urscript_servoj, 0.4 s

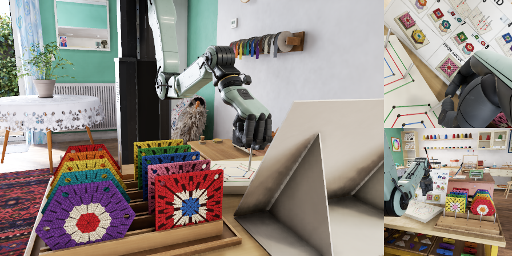R joints 1 10 102 2 -76 -3, 643 16 108, 0 0 -100, 100 4 0, 0, tips 22 44 129, 25 66 131, 8 52 85, -13 49 76. Torso joints 701. Camera 1163 -453 304, -85 48 -20, 49 87 2
servoj([0.0193, 0.1818, 1.7806, 0.0369, -1.3178, -0.0514])
rq_move(255)
set_thumb([0.022, 0.044, 0.129])
set_index([0.025, 0.066, 0.131])
set_middle([0.008, 0.052, 0.085])
set_ring([-0.013, 0.049, 0.076])
set_torso([0.701])

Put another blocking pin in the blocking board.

servoj([0.0163, 0.1712, 1.7585, 0.0353, -1.2842, -0.0493])
set_thumb([0.022, 0.046, 0.128])
set_index([0.025, 0.064, 0.131])
